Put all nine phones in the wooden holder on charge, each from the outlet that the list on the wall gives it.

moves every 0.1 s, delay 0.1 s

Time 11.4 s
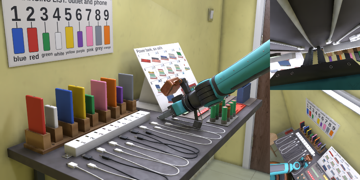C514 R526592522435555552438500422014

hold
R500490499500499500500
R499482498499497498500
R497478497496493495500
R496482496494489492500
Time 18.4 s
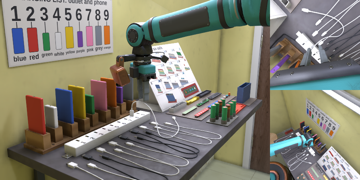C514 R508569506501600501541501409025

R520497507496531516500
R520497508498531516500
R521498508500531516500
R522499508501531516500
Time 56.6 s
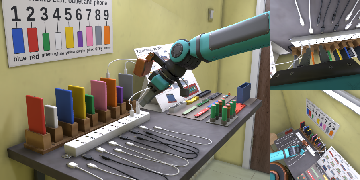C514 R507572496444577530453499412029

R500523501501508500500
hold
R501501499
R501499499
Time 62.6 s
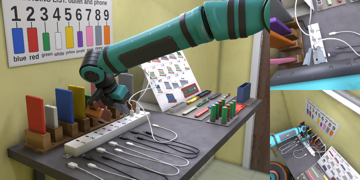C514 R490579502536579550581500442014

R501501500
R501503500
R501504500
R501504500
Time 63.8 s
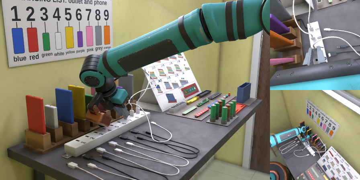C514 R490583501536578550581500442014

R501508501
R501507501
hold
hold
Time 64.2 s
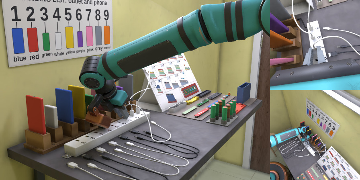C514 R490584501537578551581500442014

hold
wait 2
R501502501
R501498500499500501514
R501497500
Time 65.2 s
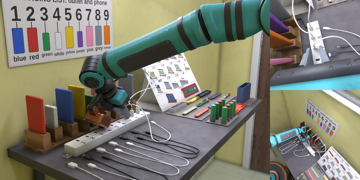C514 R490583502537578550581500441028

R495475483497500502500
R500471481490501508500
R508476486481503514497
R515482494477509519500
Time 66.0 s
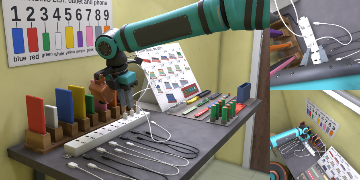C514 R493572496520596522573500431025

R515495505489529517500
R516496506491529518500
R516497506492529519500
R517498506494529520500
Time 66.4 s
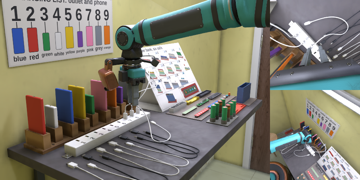C514 R498571498500600500540500409025

R517498507496529520500
R517500507499529520500
R517501507500529520500
R517502507502528520500
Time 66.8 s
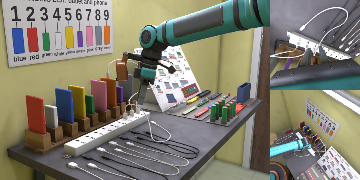C514 R503571500477597498509500400025

R516502507504528520500
R516503507506529518500
R516504507507530517500
R515505506507530513500
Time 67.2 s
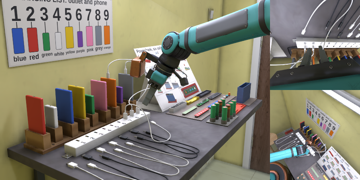C514 R510572503454587515469500405025

R514506505507529510500
R511506505506526506500
R509507504505523504500
R507507504503521502500
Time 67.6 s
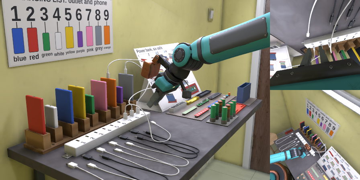C514 R515574506452579539437499422025

R507509504502520501500
R505513505501518500500
R504517505501516500500
R502513503500510500500
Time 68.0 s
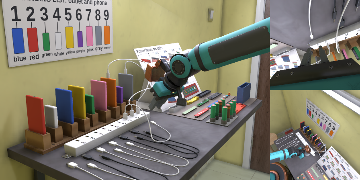C514 R517577507460577550421500439025

R502505501500505500500
hold
R501499499
hold
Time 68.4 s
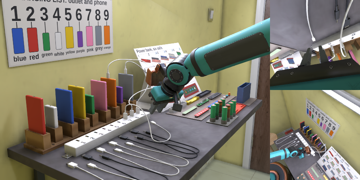C514 R518581508467577555414500448025

R500500500501500500500
R500505502505501502500
R499511504509502505500
R499514504511502506500
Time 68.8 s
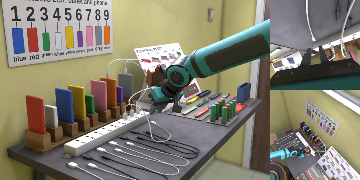C514 R518583509466574558414501449025

R498513502510501506500
R499511501509501505500
R499511500507501505500
R499512500505501503500
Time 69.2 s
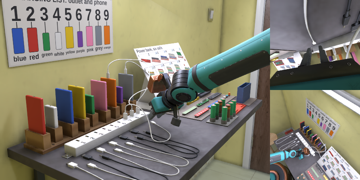C514 R517588510463564567413501451025

R500514500
R500510500501500501500
hold
hold
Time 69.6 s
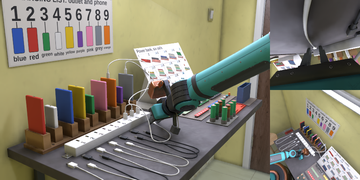C514 R516592510461561569413500451025

hold
R500499500500500500474
hold
hold
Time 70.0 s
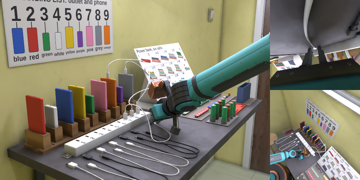C514 R516592510461561569413500451011

R501499499
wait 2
R501493500498500499500
R501488500496500497500
R500486500493500496500
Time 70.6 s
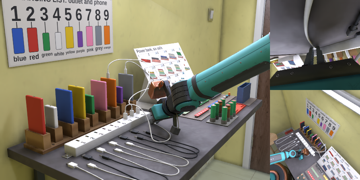C514 R516592510461562569413500451010

R500488500491499495500
R499486500489498493500
R499481500488496492500
R497475498486493492500
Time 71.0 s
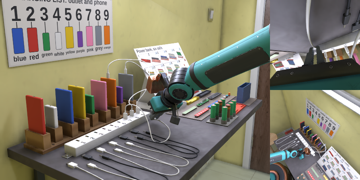C514 R516588511465571562413500450010

R495471497486489492500
R493469496488483492500
R492469495491478493500
R491470494495474496500
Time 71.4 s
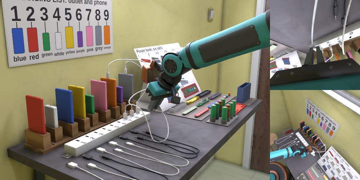C514 R515578510467583545420501440010

R491471494497473498500
R490472494499471499500
R489473494499470498500
R487475493498470496500
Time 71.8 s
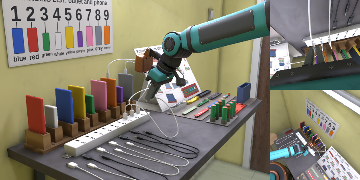C514 R512569508460586530440500420010

R486476492497470493500
R486478492496470489500
R486480493496471486500
R486482493498472483500
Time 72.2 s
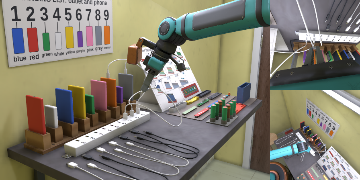C514 R506559505458590510479501402010

R485484493499473482500
R485485493501473482500
R485486494503474482500
R485487495505474482500
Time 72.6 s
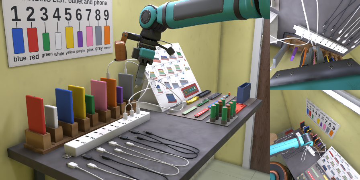C514 R501554503477597497514500401010

R484488495506474482500
R484489495507473483500
R484490496508473483500
R484490497510474484500
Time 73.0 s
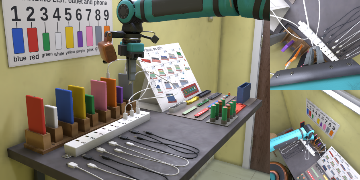C514 R495549501500600500546500411010

R483491498512475484500
R481492500515477484500
R478492502517479484500
R474494506520485483500
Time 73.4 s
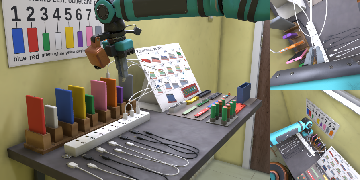C514 R489546501518597518572500430010

R469495509522490483500
R466497514520495486500
R467499516514498490500
R478500513508500495500
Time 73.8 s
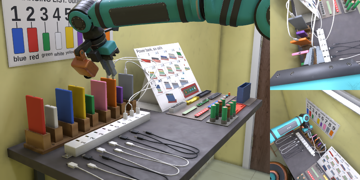C514 R479545503531586541581500441010

hold
hold
R502498500500500500500
hold
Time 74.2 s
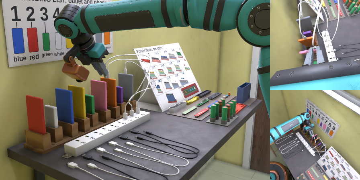C514 R472545507536579550581500442010

hold
hold
hold
hold
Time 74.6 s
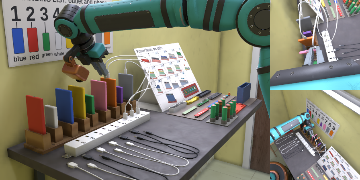C514 R472545507536579550581500442010

R502499500
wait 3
R494498504
R487498509
R483500513
R484502513
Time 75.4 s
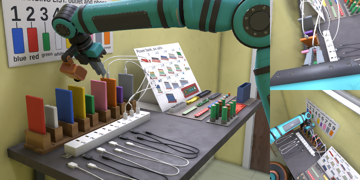C514 R469545509536579549581499442010

R490502509
R495502505
R499502502
R501502500
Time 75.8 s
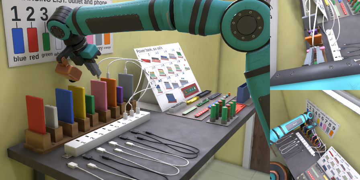C514 R465546512536579549581499441010

R501503500
R501503500
R501503500
R501503500
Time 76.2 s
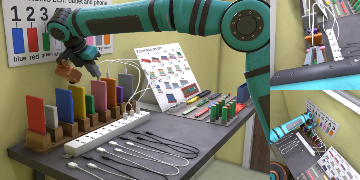C514 R464548512536579550581500441010

R502504500
R502505500
R501506500
R501507500
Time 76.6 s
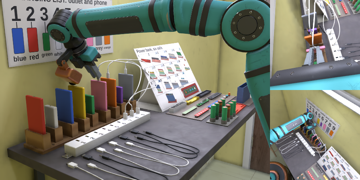C514 R465549512536579550581500442010

R501508500
R501509500
R502507501
hold
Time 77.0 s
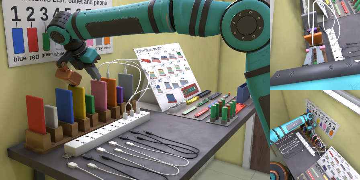C514 R464550512536578551581500442010

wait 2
R501502500
R501499500499500501514
R502498500
R502497500499500501500
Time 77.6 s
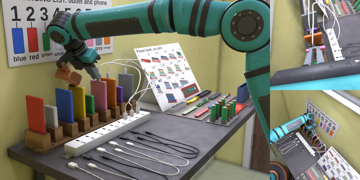C514 R464550512536578550581500442019

hold
R501495498
R498486490
R497475480498500501500
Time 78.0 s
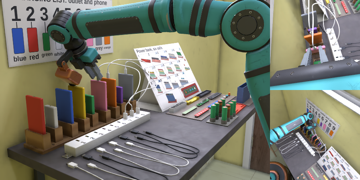C514 R464550512536579550581500442024

R504472468491501507500
R515477461482502513500
R524487462477507519500
R527496466476513521500
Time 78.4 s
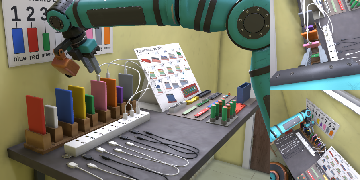C514 R465542502531586541581500441024

R526505471478520520500
R527508475480524520500
R528511477483526520500
R529512478485527521500
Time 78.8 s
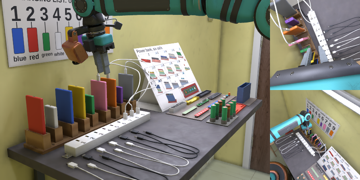C514 R474542491513598512567500426024

R529515479487527521500
R529516480489527522500
R529519481491527523500
R529520481494528524500
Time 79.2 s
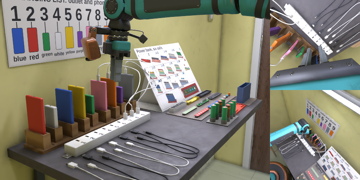C514 R484548484488599495538500408024

R528522483496527524500
R528523484498527524500
R527525485500527523500
R526527486502529521500
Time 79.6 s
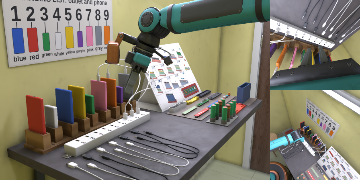C514 R494556477458591498505500400024

R524529487503529517500
R521530489504529512500
R517531491503527507500
R513531494502523503500
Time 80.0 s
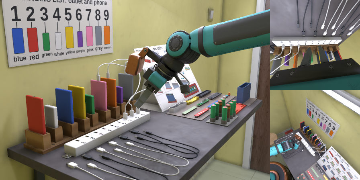C514 R502566473442579519469500405024

R508534497501518501500
R503534500501513500500
R501524500
hold
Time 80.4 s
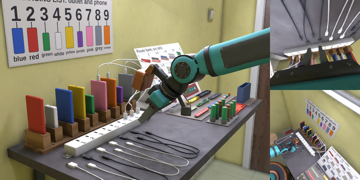C514 R506579472446577534446500416024

R501501499
hold
hold
hold
hold
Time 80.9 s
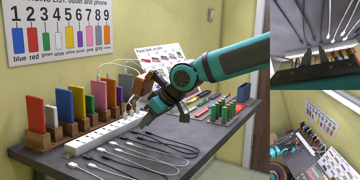C514 R506582472447577536445500417024

hold
R500499499500501500500
hold
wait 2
R498513501500502500500
